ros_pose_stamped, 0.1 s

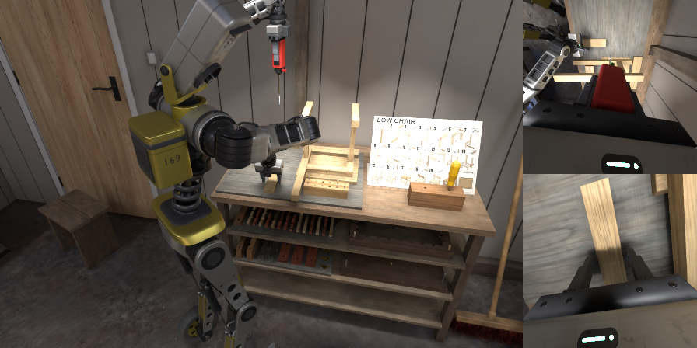R 409 118 806, 26 22 -94, 64 -77 0, 59. L 529 202 1294, 1 -2 -100, 90 44 0, 42. Base. Camera -325 -888 1620, 48 70 -53, 81 -58 -4
right_pose: {position: {x: 0.4086, y: 0.1177, z: 0.8061}, orientation: {x: -0.927, y: -0.334, z: -0.161, w: 0.058}}
right_gripper: {position: 0.0591}
left_pose: {position: {x: 0.5290, y: 0.2022, z: 1.2939}, orientation: {x: 0.529, y: 0.849, z: -0.004, w: 0.010}}
left_gripper: {position: 0.0418}
base: {forward: 0.0000, left: 0.0000, turn_left: 0.000}

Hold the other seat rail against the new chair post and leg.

right_pose: {position: {x: 0.4115, y: 0.1198, z: 0.7911}, orientation: {x: -0.927, y: -0.334, z: -0.162, w: 0.058}}
left_pose: {position: {x: 0.5287, y: 0.2021, z: 1.2948}, orientation: {x: 0.529, y: 0.849, z: -0.004, w: 0.010}}
left_gripper: {position: 0.0318}
